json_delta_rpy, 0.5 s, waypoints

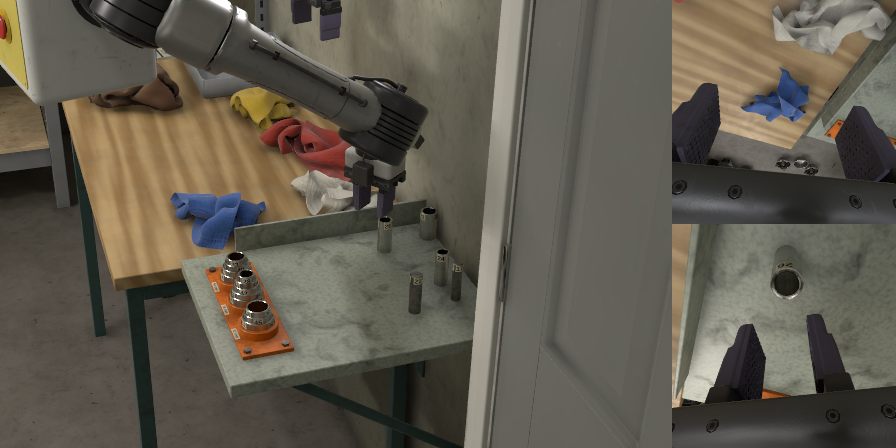R 501 -71 106, -1 0 -100, 40 -92 -1, 36. L 563 239 329, 0 0 -100, 0 -100 0, 94. Camera -450 -1513 1057, 45 74 -50, 86 -51 1

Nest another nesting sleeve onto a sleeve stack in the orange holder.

{"right": {"position": {"x": 28.4, "y": 4.3, "z": -5.3}, "rotation": {"roll": 0.0, "pitch": -0.3, "yaw": 0.0}}, "left": {"position": {"x": -0.1, "y": -0.1, "z": 0.2}}}
